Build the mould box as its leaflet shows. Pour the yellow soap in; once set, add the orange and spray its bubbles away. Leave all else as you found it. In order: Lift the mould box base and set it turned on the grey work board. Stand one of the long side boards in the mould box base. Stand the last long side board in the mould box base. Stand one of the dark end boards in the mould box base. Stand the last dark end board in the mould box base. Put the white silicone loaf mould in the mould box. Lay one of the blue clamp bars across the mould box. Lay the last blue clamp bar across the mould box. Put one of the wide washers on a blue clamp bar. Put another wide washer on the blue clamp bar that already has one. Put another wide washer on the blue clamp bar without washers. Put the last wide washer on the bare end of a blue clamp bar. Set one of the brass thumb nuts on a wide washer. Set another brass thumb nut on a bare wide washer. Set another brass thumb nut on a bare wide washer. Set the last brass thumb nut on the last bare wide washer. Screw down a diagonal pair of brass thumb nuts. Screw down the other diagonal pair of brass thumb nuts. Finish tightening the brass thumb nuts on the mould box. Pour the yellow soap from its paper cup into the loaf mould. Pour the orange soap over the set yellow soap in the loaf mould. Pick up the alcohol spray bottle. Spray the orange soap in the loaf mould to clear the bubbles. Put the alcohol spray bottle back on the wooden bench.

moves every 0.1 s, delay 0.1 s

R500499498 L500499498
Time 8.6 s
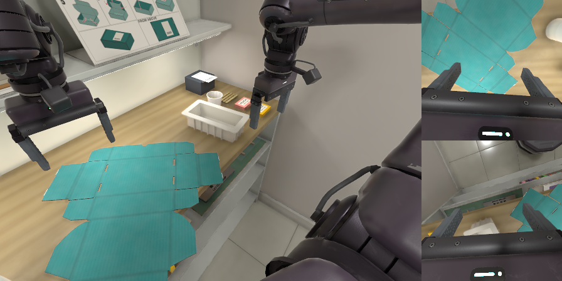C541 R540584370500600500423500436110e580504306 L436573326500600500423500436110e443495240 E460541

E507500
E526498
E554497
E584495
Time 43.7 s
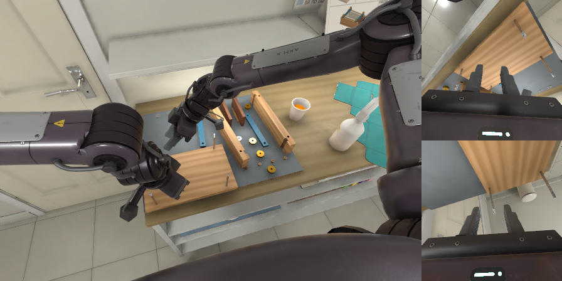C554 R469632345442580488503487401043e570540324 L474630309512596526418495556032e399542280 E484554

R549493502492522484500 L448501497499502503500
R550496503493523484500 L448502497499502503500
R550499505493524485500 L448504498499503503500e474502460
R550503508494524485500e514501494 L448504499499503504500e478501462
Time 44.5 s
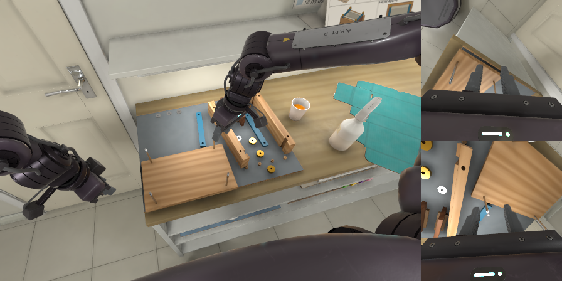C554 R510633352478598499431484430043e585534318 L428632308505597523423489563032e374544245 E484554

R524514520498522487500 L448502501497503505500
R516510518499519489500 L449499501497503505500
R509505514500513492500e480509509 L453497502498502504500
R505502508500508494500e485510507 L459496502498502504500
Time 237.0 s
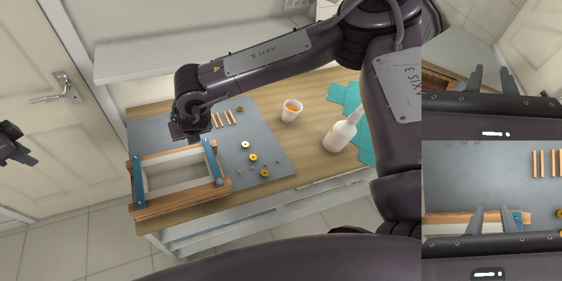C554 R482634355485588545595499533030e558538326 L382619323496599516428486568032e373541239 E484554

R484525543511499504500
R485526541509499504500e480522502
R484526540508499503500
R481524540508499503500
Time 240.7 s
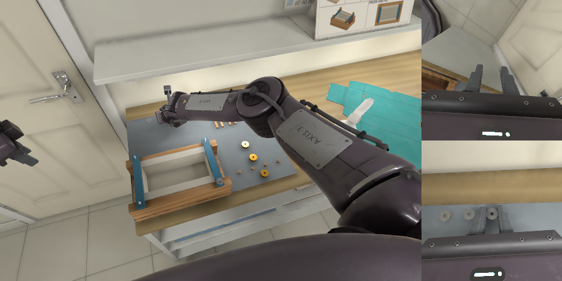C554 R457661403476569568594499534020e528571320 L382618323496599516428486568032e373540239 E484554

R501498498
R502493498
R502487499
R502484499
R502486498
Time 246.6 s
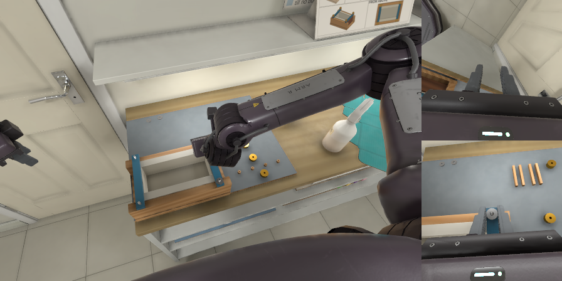C554 R496637353480570569596500529020e576550324 L381618323496599516428486568032e373540239 E484554

hold
hold
hold
R502495495
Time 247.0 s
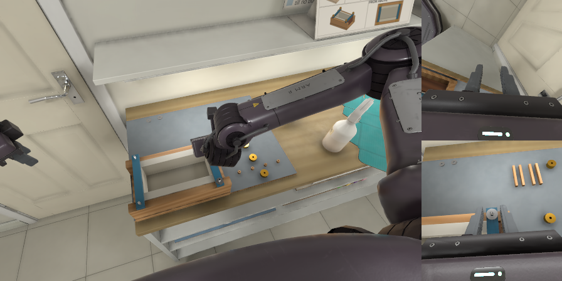C554 R496637353480570569596500529030e576550324 L381618323496599516428486568032e373540239 E484554

R504488489
R505485486
R504486486
R498489494501497501500
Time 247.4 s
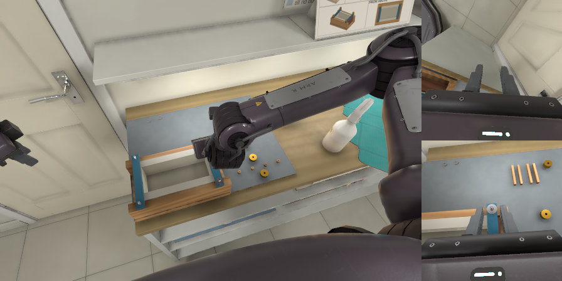C554 R497633348479570569596500529030e577550323 L381618323496599516428486568032e373540239 E484554

R489492506501492501500
R480496518501489501500e506488497
R473500529502487502500e500489500
R467505535503486502500
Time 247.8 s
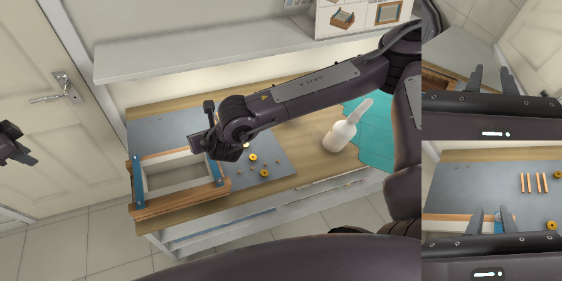C554 R491630353470568567591500540030e579547323 L381618323496599516428486568032e373541239 E484554

R465511536503487502500
R463516533503488503500
R462520530503489503500
R461523528503489503500
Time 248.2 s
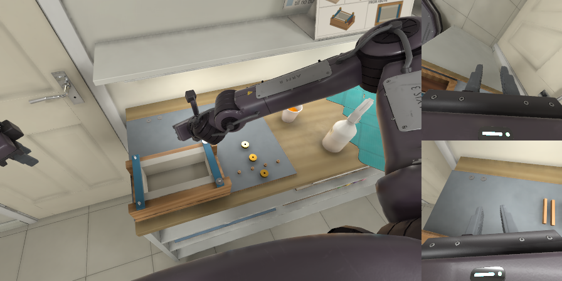C554 R475636368456565563582501557030e573547325 L381619323496599516428486568032e373541239 E484554

R461525526503490503500e467527505
R461525525503491503500e466532502
R461524524504491503500
R462523523504491503500
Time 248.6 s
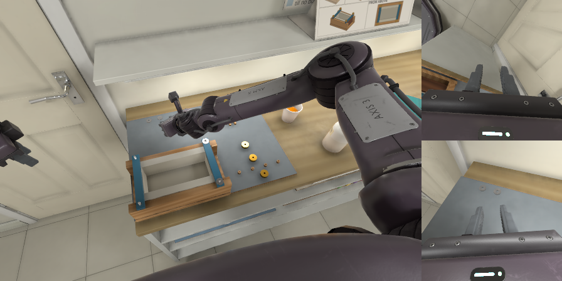C554 R457648381445560558573501568030e559558327 L381619322496599516428486568032e373540239 E484554

R464520522503492503500
R471515518503494503500
R480510512502496502500
R490505506501498501500
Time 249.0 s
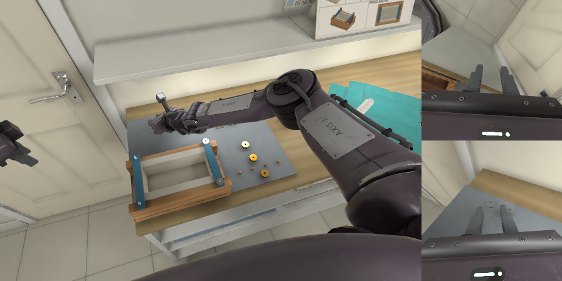C554 R443656390437555555566500576030e543570324 L382619322496599516428486568032e374540239 E484554

R497501501
hold
hold
hold
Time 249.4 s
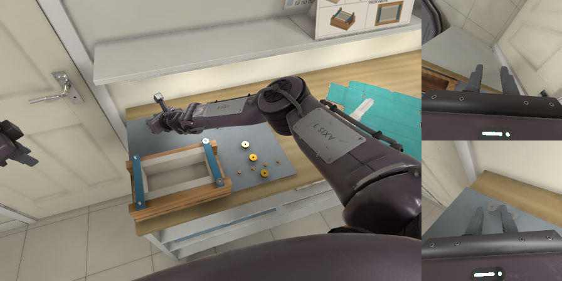C554 R441656391436555554565500576030e539572323 L382619322496599516428486568032e373540239 E484554

R497503502
R493506506
R491507507
R492504506
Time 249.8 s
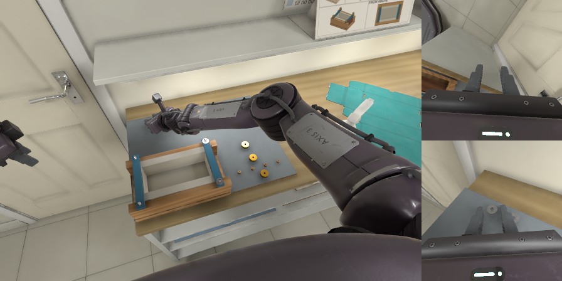C554 R438659393436555554565500576030e535575321 L382619322496599516428486568032e373540239 E484554

R494503504
R497503503
R500503501
R502502500
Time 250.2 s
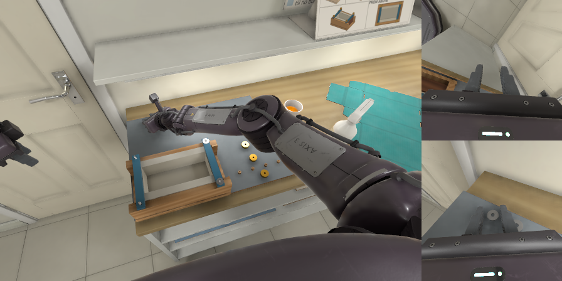C554 R435661396436555554565500576030e529579317 L382619322496599516428486568032e374540239 E484554

R501501498
R502500497500499500500
hold
R503500499500500500497
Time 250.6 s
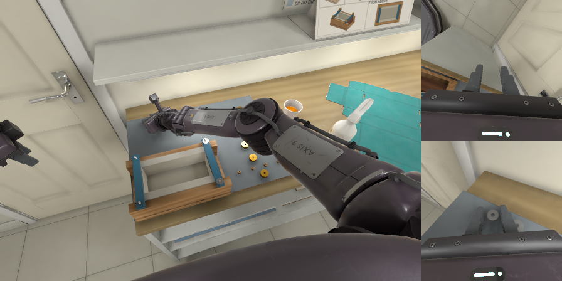C554 R435661396436554554564500577030e528580317 L382619323496599516428486568032e374540239 E484554

hold
hold
hold
hold
R502500498500500500497
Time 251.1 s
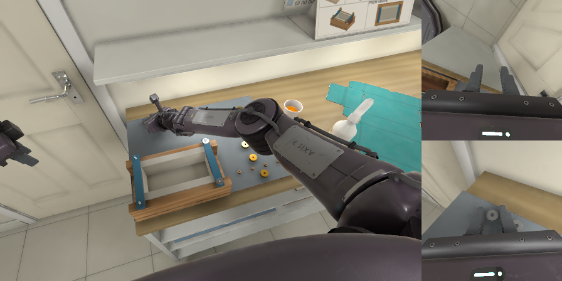C554 R435661396436554554564500577027e528580317 L382619323496599516428486568032e374540239 E484554

hold
R502500499500500500497
hold
R502500498499500499497
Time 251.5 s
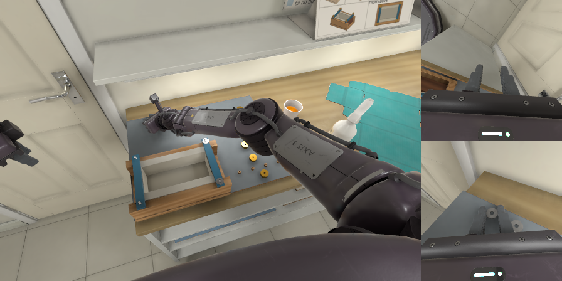C554 R435661396435554554564500577021e528581317 L382619323496599516428486568032e373540239 E484554

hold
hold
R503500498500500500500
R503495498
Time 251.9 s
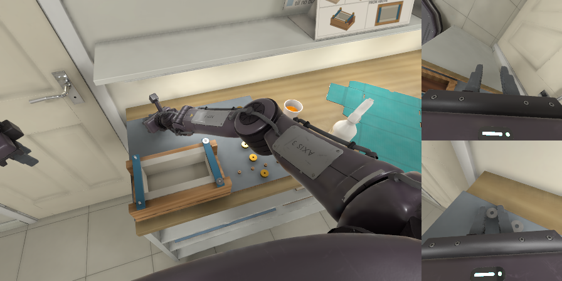C554 R435661396436554554564500577020e528580317 L382619323496599516428486568032e374541239 E484554

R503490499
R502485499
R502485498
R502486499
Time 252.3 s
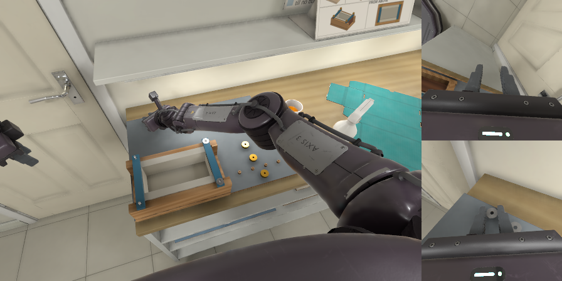C554 R435658396436555554564500577020e530577318 L382619322496599516428486568032e374540239 E484554

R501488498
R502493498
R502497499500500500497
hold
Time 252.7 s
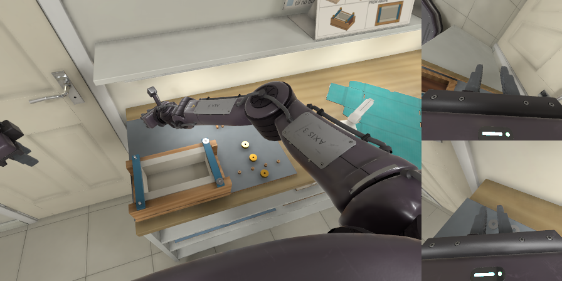C554 R435654396436555554564500577018e532574321 L382619322496599516428486568032e374540239 E484554

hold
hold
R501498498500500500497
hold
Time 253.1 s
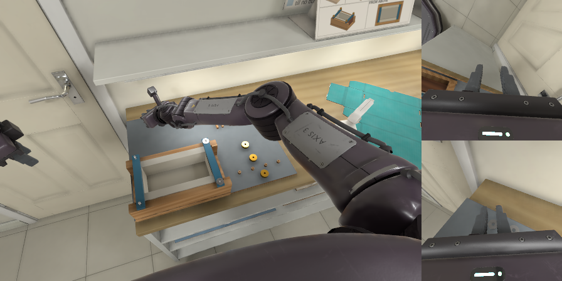C554 R435654396436555554564500577015e532574321 L382619322496599516428486568032e374540239 E484554

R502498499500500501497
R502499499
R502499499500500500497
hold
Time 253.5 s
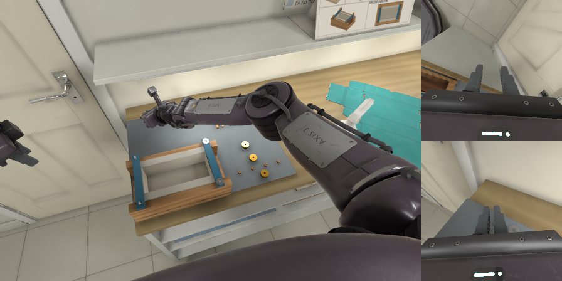C554 R435654396436554554564501577007e533574321 L382619322496599516428486568032e374540239 E484554

hold
R502499498500500500530
hold
hold
hold
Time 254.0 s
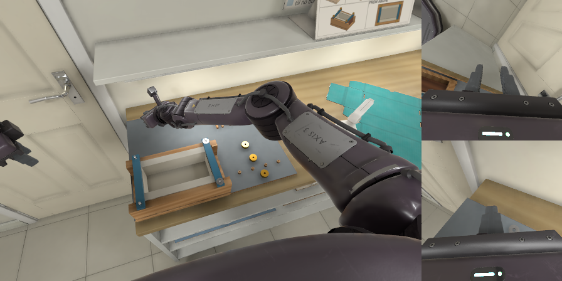C554 R435654396436555554564500577001e533574321 L382619322496599516428486568032e374540239 E484554

hold
hold
hold
hold
R505500496
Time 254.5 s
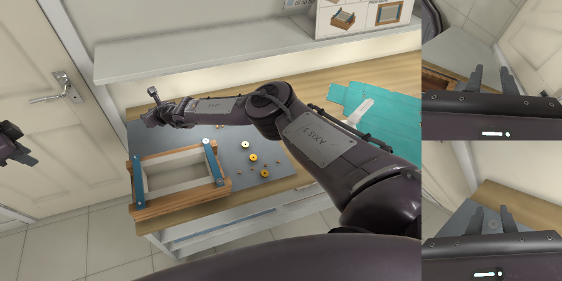C554 R435654396436555554564500577030e533574321 L382619322496599516428486568032e374540239 E484554

R511503491
R515505489
R514505489
R510504491
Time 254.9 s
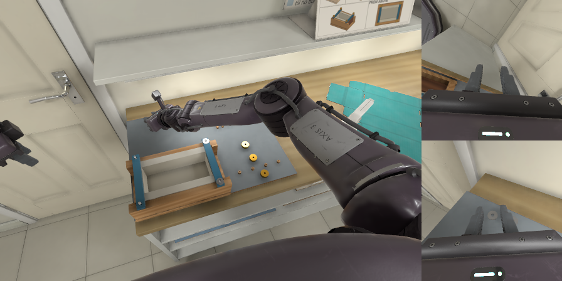C554 R440656392436555554564500577030e537573322 L382619322496599516428486568032e374540239 E484554

R505501495501500500500
hold
hold
hold
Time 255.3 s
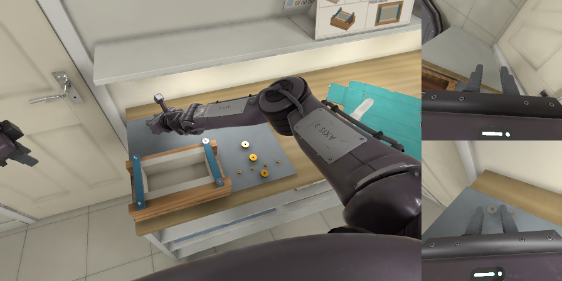C554 R441657391436554554564500577030e539573323 L382619322496599516428486568032e373540239 E484554

R499503502
R496507504
R493507505
R493504506
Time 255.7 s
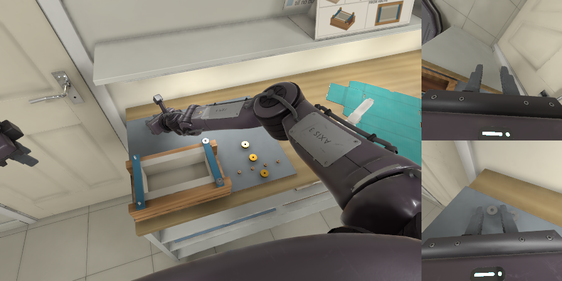C554 R439659392436554554564500577030e537575322 L382619322496599516428486568032e373540239 E484554

R495503504
R498502502
R500502500
R502502499
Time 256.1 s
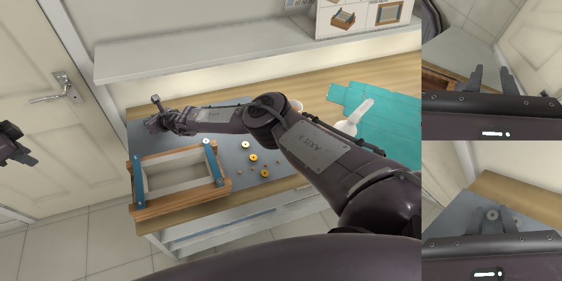C554 R437661394436554554564500577030e532578319 L382619322496599516428486568032e374540239 E484554

R502501499
hold
hold
R501500498499500500497
hold
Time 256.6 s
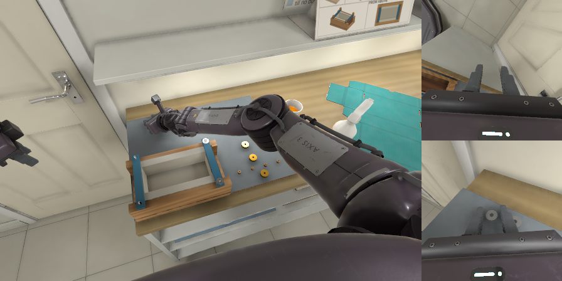C554 R437661395436554554564500577030e531580318 L382619323496599516428486568032e373541239 E484554

R502500498500500500500
R502500498500500500496
hold
R502500498500500500497
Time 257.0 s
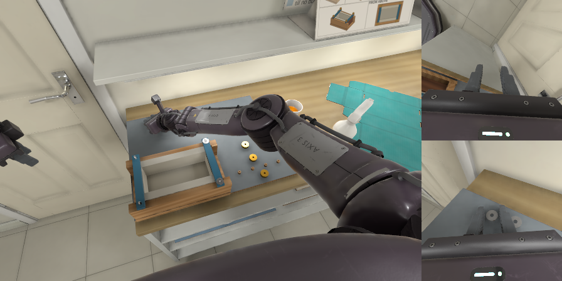C554 R437661395436554554564500577026e531580318 L382619323496599516428486568032e374541239 E484554

hold
R502500498500500500497
hold
R502500498499500500497
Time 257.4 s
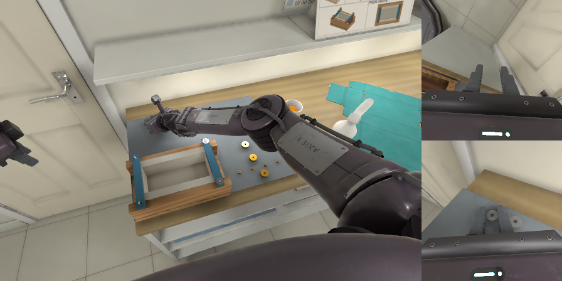C554 R437661395435554554564500577020e531580318 L382619323496599516428486568032e373541239 E484554

hold
hold
hold
R502495498
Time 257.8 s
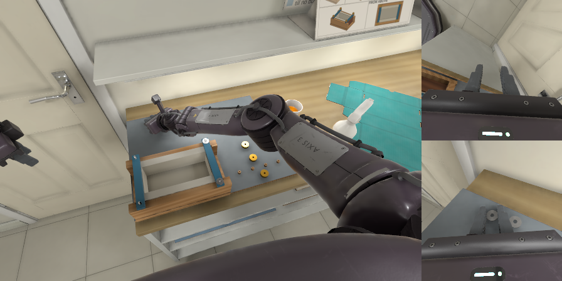C554 R437661395435554554564500577020e531580318 L382619323496599516428486568032e373540239 E484554

R502490498
R501485499
R501484498
R502486498
